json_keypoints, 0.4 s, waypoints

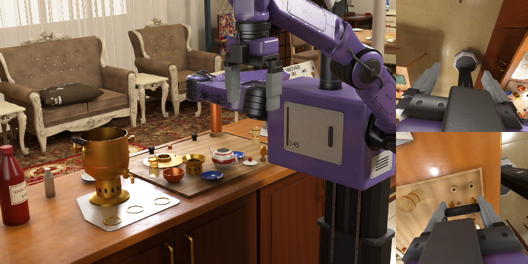R -268 -451 1026, 0 0 -100, 2 100 0, 67. L 559 170 1410, 0 0 -100, 0 -100 0, 94. Base. Camera 1373 908 1684, -64 -71 -29, -73 68 -3
{"right": {"points": [-267.8, -451.1, 1145.8, -268.9, -494.5, 1025.7, -267.0, -407.3, 1025.9]}, "left": {"points": [559.0, 169.7, 1529.7, 559.3, 112.9, 1409.7, 559.4, 226.9, 1409.8]}, "base": [0.0, 0.0, 0.000]}

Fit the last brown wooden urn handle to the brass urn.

{"right": {"points": [-115.9, -483.1, 1194.7, -116.0, -524.3, 1074.7, -115.6, -441.9, 1074.7]}, "left": {"points": [560.1, 169.7, 1529.2, 560.4, 112.7, 1409.2, 560.4, 226.7, 1409.2]}, "base": [0.1, 0.0, 0.000]}
